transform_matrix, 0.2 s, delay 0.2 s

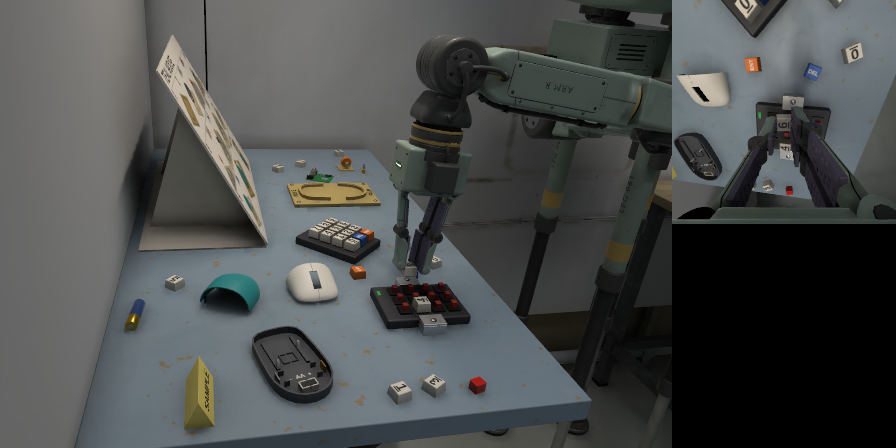R 633 423 64, 9 8 -99, -99 -13 -10, 16. Base. Camera 843 1054 396, -15 -90 -41, -99 13 7
matrix: 0.136 -0.986 0.093 0.633 -0.989 -0.128 0.079 0.423 -0.066 -0.103 -0.993 0.064; gripper: 0.016
base: 0.000 0.000 0.000

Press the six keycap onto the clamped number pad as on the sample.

matrix: 0.079 -0.997 0.004 0.633 -0.997 -0.079 0.003 0.435 -0.003 -0.004 -1.000 0.058; gripper: 0.008
